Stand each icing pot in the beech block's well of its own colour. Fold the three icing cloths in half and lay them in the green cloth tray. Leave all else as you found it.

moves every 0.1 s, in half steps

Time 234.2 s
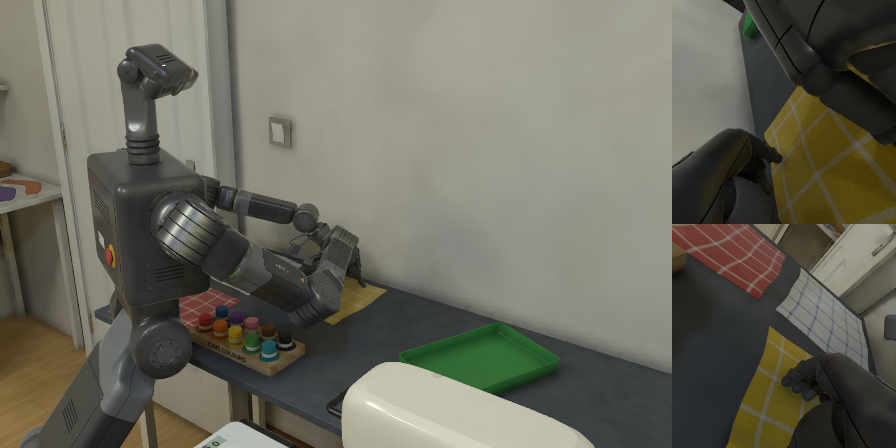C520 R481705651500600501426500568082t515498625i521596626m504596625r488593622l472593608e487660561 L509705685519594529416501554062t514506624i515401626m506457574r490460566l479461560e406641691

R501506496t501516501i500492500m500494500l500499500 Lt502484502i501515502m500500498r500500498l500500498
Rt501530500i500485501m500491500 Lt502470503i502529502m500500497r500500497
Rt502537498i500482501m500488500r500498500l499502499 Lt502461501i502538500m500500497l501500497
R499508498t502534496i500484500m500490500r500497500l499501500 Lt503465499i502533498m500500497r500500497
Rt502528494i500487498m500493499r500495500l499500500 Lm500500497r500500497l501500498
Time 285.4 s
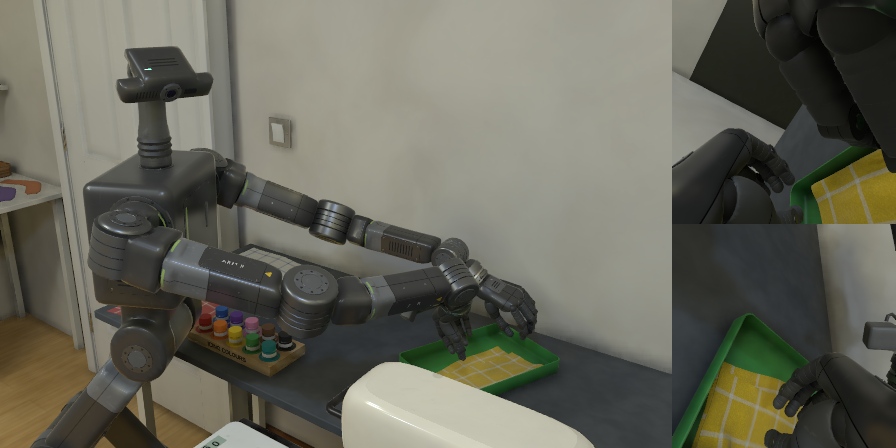C520 R563685554536593496478513597020t515529625i521564625m504565625r488565622l472567609e486628500 L599685572544590501436531571021t515471624i521436625m504435625r488435622l472433609e496640629

R498508501501508497500e497502492 L497508503500494500500
R496512501503510497500 L497512503500490500500
R497514503504512499500 L499516503500490500500
R496518501504514499500 L499518503498490501500
R497518503506514498500 L499518504498488501500
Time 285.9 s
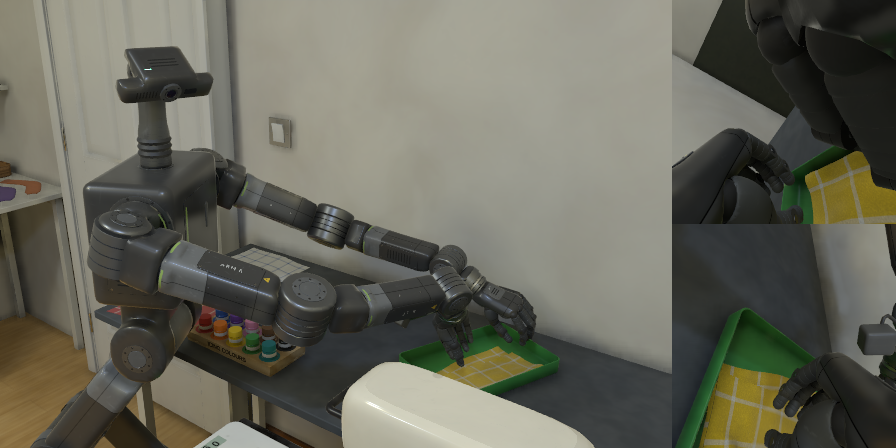C520 R563689554537593494489511599020t515529625i521564625m504565625r488565622l472567609e485631497 L600690574543590504430531565021t515471624i521436625m504435625r488435622l472433609e496642627

R497518503506514498500 L497520503500488500500
R498518505504514499500 L497520503500490500500
R496520501504514499500 L499520504500492500500
R496522501504512499500 L499522503500494500500
R498524501501510497500 L496524501500494500500
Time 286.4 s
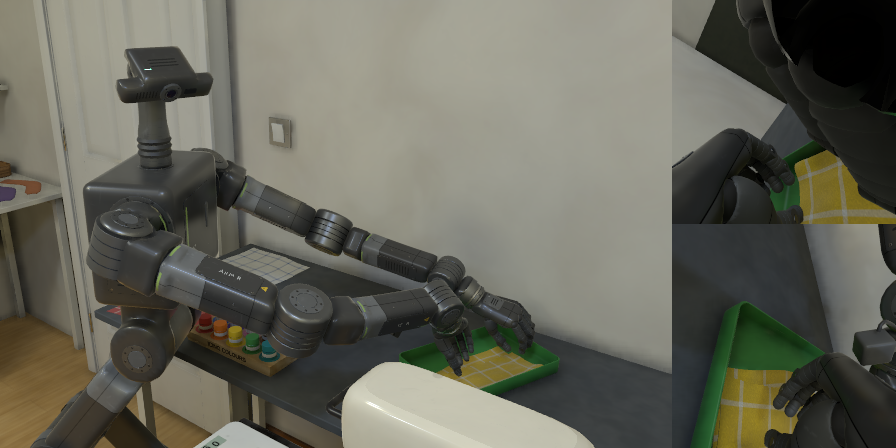C520 R563695555537593493501507600020t515529625i521564625m504565625r488565622l472567609e483635495 L600696575542590507425531559021t515471624i521436625m504435625r488435622l472433609e495645624

R499526503501506497500 L496524501
R496524501502502499500 L498518501
R497518499 L497514499
R497512499 L498508501
R498508501 L496504501
